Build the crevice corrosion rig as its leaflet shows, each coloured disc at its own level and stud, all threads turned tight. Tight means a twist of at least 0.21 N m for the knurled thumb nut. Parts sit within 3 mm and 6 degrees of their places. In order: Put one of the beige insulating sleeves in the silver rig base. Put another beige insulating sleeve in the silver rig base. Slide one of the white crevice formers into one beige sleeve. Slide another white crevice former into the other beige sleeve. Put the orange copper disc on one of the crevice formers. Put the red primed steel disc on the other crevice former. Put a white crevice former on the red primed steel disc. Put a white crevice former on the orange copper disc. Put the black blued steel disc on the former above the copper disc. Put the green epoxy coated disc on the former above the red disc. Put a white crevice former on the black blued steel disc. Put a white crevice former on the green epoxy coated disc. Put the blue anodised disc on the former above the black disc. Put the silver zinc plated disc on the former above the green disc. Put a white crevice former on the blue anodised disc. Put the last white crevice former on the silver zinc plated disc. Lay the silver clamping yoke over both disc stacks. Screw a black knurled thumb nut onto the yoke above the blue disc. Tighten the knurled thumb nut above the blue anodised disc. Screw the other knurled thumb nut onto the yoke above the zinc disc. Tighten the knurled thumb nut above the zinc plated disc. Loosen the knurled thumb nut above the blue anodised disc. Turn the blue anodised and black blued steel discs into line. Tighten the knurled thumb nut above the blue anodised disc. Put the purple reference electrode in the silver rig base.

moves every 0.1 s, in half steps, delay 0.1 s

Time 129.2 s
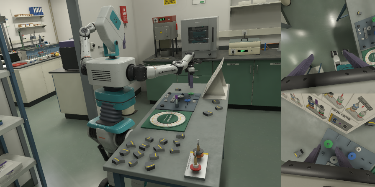C519 R591655711500600500496500400062e554595646 L443564752500600500583500444128e384523714

R498538499
R500530500
R502516501
R500506500
R500502500
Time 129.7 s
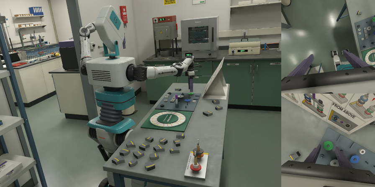C519 R591663711500600500496500400062e554599646 L443564752500600500583500444128e384523714

hold
hold
hold
R500508500501500498500
R502516501
R503524499
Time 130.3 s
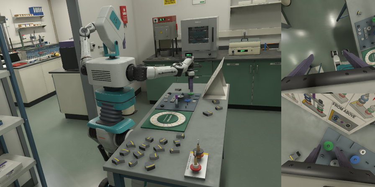C519 R591664711501600500496500400062e554600645 L443564752500600500583500444128e384523714

R500528500
R500530500
R500528500500500500481
R500518500
hold
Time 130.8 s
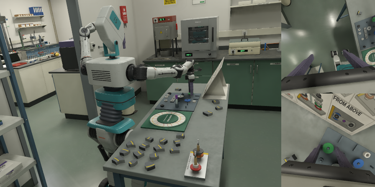C519 R592672711500600500496500400062e553602646 L443564752500600500583500444128e384523714

R501502498
hold
R500500500
hold
R500500500500500500492
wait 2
R500488500
